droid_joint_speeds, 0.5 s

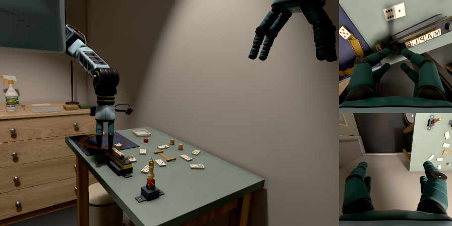R joints 102 70 -89 99 -84 102 120, 462 -359 382, 0 0 -100, 0 100 0, 112, tips 19 -66 131, 19 66 131, -19 66 131, -19 -66 131. L joints 64 49 -110 124 -128 70 -28, 292 148 72, 0 0 -100, -40 -92 0, 22, tips 19 19 131, 19 -19 131, -19 -19 131, -19 19 131. Torso joints 822. Base. Camera 7 -599 343, 58 79 -20, 81 -58 6

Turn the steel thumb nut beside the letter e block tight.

[0.00, 0.00, 0.00, 0.00, 0.00, 0.00, 0.00, 0.00, 0.000, 0.000, 0.000, 0.000, 0.000, 0.000, 0.000, 0.000, 0.000, 0.000, 0.000, 0.000, -0.28, -0.08, 0.24, -0.11, -0.10, 0.11, 1.25, 0.80, 0.000, 0.000, 0.000, 0.000, 0.000, 0.000, 0.000, 0.000, 0.000, 0.000, 0.000, 0.000, 0.000, 0.000, 0.000, 0.000]
